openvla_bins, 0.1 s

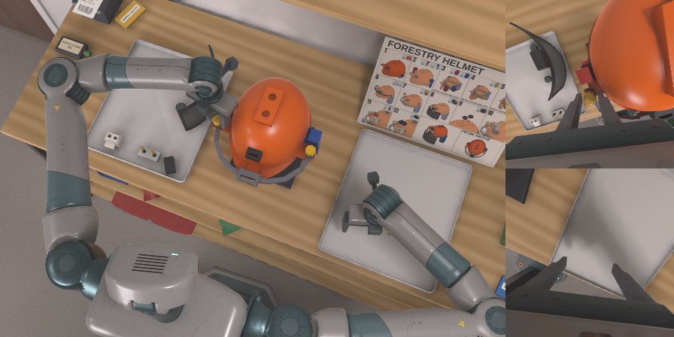R 313 163 1574, 6 32 95, 100 5 -7, 111. L -95 -132 1568, 5 32 95, 84 49 -21, 38. Base. Camera 1657, -6 -32 -95

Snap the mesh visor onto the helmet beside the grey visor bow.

128 128 128 128 128 128 221 128 127 123 128 128 126 75 128 128 128
